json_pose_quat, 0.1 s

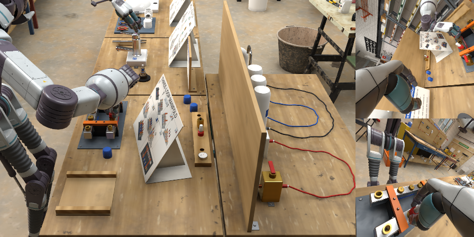R 461 -70 105, -1 -2 -100, -62 78 -1, 19, tips 21 35 153, 30 76 154, 5 73 154. L 547 366 340, 45 13 -89, -54 83 -15, 36, tips 21 -30 153, 30 -86 154, 6 -86 154. Base. Camera 731 -1712 1185, 2 83 -56, 100 -2 1
{"right": {"position": [0.461, -0.070, 0.105], "rotation": [0.007, 0.328, -0.945, 0.007], "gripper": 0.019, "thumb": [0.021, 0.035, 0.153], "index": [0.030, 0.076, 0.154], "middle": [0.005, 0.073, 0.154]}, "left": {"position": [0.547, 0.366, 0.340], "rotation": [0.240, -0.292, 0.926, -0.005], "gripper": 0.036, "thumb": [0.021, -0.030, 0.153], "index": [0.030, -0.086, 0.154], "middle": [0.006, -0.086, 0.154]}, "base": [0.000, 0.000, 0.000]}

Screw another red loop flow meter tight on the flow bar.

{"right": {"position": [0.461, -0.070, 0.107], "rotation": [0.001, 0.138, -0.990, 0.000], "gripper": 0.004, "thumb": [0.023, 0.047, 0.150], "index": [0.029, 0.069, 0.152], "middle": [0.006, 0.069, 0.152]}, "left": {"position": [0.546, 0.367, 0.341], "middle": [0.006, -0.087, 0.154]}}
